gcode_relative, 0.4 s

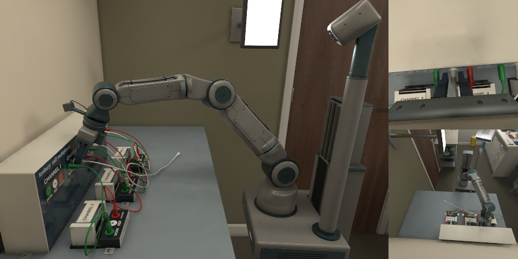R 734 181 163, 43 3 -90, 9 -100 1, 20. Base. Camera 344 945 530, 4 -95 -32, -100 -5 2

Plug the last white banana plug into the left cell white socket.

G91 G1 X-22.7 Y-9.6 Z24.8 A-0.2 B3.1 C2.9 S20.5
